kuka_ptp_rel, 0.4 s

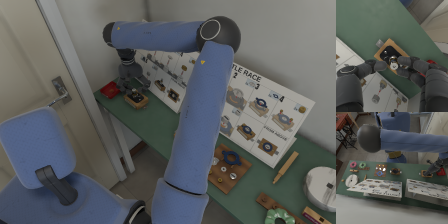R joints 124 0 -107 96 -69 32 78, 659 215 70, 0 0 -100, -33 94 0, 23, tips 0 -23 158, 15 22 160, -15 22 160. Torso joints 455. Base. Camera -47 -351 930, 57 32 -76, 42 -90 -6

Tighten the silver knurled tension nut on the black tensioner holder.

PTP_REL {A1 4.10, A2 -1.61, A3 -5.40, A4 0.30, A5 7.11, A6 3.37, A7 -40.67}
GRIP(23.0)
